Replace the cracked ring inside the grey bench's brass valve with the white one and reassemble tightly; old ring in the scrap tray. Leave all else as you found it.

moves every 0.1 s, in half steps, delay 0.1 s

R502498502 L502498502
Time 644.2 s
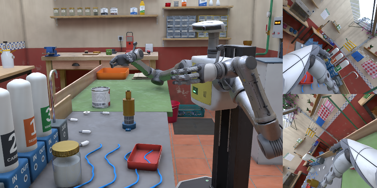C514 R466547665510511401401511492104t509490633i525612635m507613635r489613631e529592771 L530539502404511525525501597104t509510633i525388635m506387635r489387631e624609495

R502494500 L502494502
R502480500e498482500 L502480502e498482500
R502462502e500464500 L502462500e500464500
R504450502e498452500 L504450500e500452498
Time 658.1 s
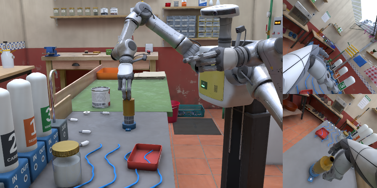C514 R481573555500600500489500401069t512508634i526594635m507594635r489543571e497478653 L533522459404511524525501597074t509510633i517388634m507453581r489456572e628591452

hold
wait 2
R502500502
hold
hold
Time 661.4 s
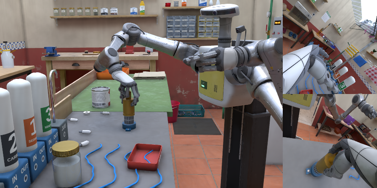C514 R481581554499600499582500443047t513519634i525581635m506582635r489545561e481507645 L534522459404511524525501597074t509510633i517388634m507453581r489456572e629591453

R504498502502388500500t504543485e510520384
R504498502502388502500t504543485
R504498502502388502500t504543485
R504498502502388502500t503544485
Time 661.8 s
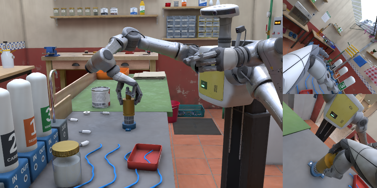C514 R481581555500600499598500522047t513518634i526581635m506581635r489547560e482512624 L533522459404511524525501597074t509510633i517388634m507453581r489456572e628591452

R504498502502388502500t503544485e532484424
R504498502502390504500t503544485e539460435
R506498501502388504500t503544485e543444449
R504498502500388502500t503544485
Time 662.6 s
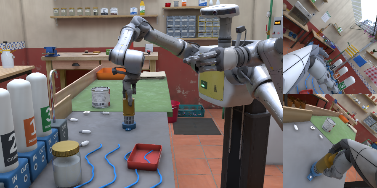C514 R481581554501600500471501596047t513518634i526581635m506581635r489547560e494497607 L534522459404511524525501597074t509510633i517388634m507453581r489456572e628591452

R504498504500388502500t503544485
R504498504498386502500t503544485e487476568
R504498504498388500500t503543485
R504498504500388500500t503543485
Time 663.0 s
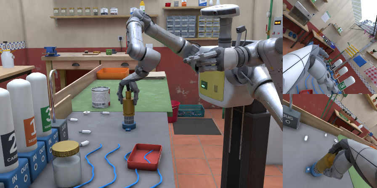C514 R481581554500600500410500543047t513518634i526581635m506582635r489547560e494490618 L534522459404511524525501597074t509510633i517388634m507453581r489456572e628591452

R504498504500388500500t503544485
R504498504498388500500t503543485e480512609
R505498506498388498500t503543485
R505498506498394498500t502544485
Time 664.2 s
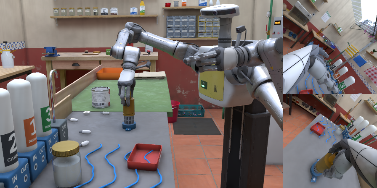C514 R481581554499600500473500404052t513517634i526584635m506584635r489547560e484504661 L534522459404511524525501597074t509510633i517388634m507453581r489456572e628591452

Rt499493500i500508500m500507500r500498505
R502498502500502500500i500509500m500507500r500497507
R502500502500514500500t500498500i500504500m501504500r500497507
R502500502500532500500m501500500r500499506
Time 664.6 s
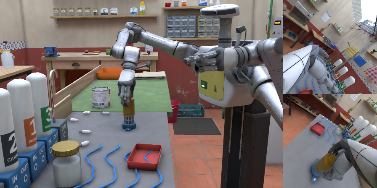C514 R481581554500600500471500404066t512510634i526592636m506591636r489544566e484504661 L534522459404511524525501597074t509510633i517388634m507453581r489456572e628591452

R504498502502554500500i500498500
R504498504502574500500i500498500m500499500e511462449
R502496502500588500500r500500501
R500496500500600502500
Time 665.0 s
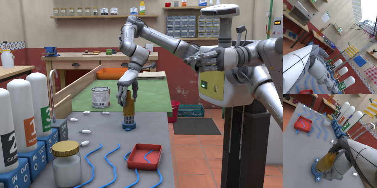C514 R482581555501600500433501426064t512511634i526591636m507591636r489544571e486496654 L534522459404511524525501597074t509510633i517388634m507453581r489456572e628591453

R500498502500608502500
R502498502502610504500
R502498502502612502500e521492383
R502498502502612502500
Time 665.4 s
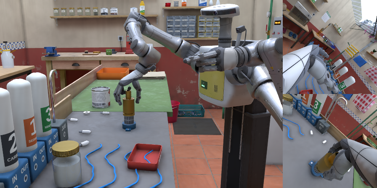C514 R481581554501600499400501496063t512511634i526590636m507591636r489544571e489491635 L534522459404511524524501597074t509510633i517388634m507453581r489456572e628591452

R502498502502612502500e521510399
R502500504502612500500
R502498502502612500500e510532428
R502500504502612498500
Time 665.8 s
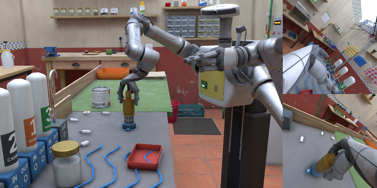C514 R481581554500600499430500571063t512511634i526590636m507591636r489544571e493493615 L534522459404511524525501597074t509510633i517388634m507453581r489456572e628591452

R504498502502610498500
R502500502500610500500
R502500504500610500500
R502500504500610498500
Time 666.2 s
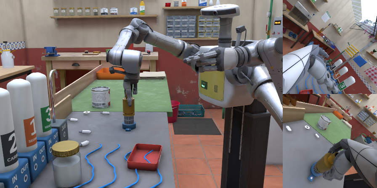C514 R481581554499600500504500600063t512511634i526590636m507591636r489544571e492502607 L534522459404511524525501597074t509510633i517388634m507453581r489456572e628591452

R500500504500612498500
R500500504498612498500
R502500504498610498500
R502498504498610498500
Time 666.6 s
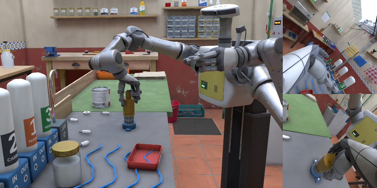C514 R481581554499600500576500564063t512511634i526590636m507591636r489544571e486511612 L534522459404511524525501597074t509510633i517388634m507453581r489456572e628591452

R500498504498612500500
R500498504498612500500e480496593
R502498504496612498500
R502496502496612498500
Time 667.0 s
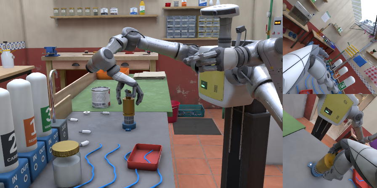C514 R481581554499600502599501488063t512511634i526590636m507591636r489544571e481512629 L534522459404511524525501597074t509510633i517388634m507453581r489456572e628591452

R500496504496612500500
R502496504496612500500e516456589
R502498504496610500500
R502496502496610500500
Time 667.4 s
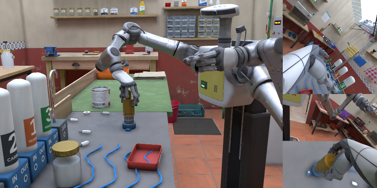C514 R481581555500600502558501419063t512511634i526590636m507591636r489544571e482505649 L534522459404511524525501597074t509510633i517388634m507453581r489456572e629591452

R502496502496602500500t500503500i500497500m500497500
R502496502496578502500t501505500i500495500m500495500
R502496502498552502500t501505500i500495500m500495500
R502498504498524502500t501505500i500495500m500495500
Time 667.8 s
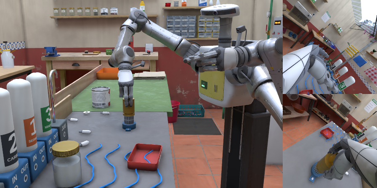C514 R481581554501600500496500400056t513514634i526587636m507587636r489544571e491488653 L534522459404511524525501597074t509510633i517388634m507453581r489456572e629591452

R500498504t501504500i500495500m500495500
Rt500499500i500495500m500494500
Rt500502500i500498500m500498499
Rt501520497i499490498m499490497r500500498
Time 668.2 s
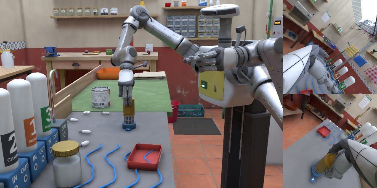C514 R481581554500600500490500401051t513516634i526583636m507584636r489544571e493483651 L533522459404511524525501597074t509510633i517388634m507453581r489456572e628591452

R502498504500488500500t503536491i498482496m499483494r500500497
R502498504500472500500t504543487i498478495m499478493r500500497
R502498502500442500500t504542486r500500497
R500498502500412500500t504543485i497477494m500477492r500500497
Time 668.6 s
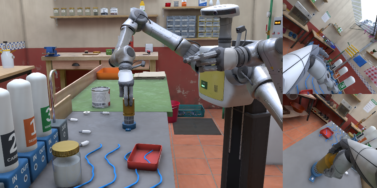C514 R481581554500600500505500400047t513519634i526581635m506582635r489544568e491487653 L534522459404511524525501597074t509510633i517388634m507453581r489456572e628591452

R500498504500394500500t504544485m500478493r500500497
R502498502500390500500t504543485i497477494r500501497
R502498502500388498500t504543485r500501497e475558420
R502498500500388498500t504543485r500501497
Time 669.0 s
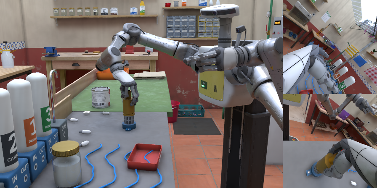C514 R481581555499600500573501432046t513519634i526581635m506582635r489544564e482506651 L534522459404511524525501597074t509510633i517388634m507453581r489456572e629591452

R502498500500388500500t504543485r500501497
R504498500500388500500t504543485
R504498500502388500500t504543485r500501499
R504498500502388502500t504543485r500501499e525502393
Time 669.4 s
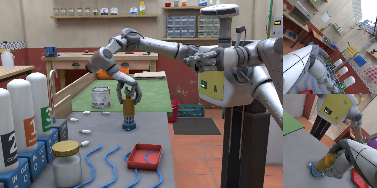C514 R481581555500600499600500507046t513519634i526581635m506582635r489545561e480513631 L533522459404511524525501597074t509510633i517388634m507453581r489456572e629591453

R506498501502388502500t504543485
R506498501502388502500t504543485
R506498499502388502500t504544485e541460429
R506498499502388502500t504544485e552430438
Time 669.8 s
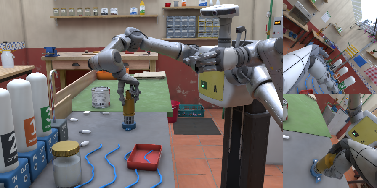C514 R481581555501600499562500578046t513518634i526580635m507582635r489546560e485512613 L533522459404511524525501597074t509510633i517388634m507453581r489456572e628591452

R506498501502388502500t504544485
R506498501502388502500t504544485e534444482
R506498503500388502500t503544485
R506498503500388502500t503544485
